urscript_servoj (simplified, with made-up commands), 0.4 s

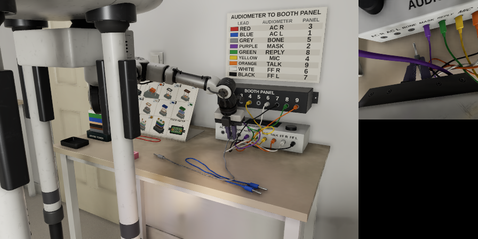R joints -33 97 99 113 -73 -76 -84, 738 -178 60, 35 0 -94, 0 -100 0, 13. Torso joints 664. Base. Camera -361 -603 438, 82 51 -26, 52 -85 -1
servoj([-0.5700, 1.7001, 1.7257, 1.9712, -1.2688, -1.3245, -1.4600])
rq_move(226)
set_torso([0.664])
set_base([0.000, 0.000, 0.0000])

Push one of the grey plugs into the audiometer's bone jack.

servoj([-0.5483, 1.6767, 1.7494, 1.8885, -1.2515, -1.2906, -1.4129])
rq_move(254)
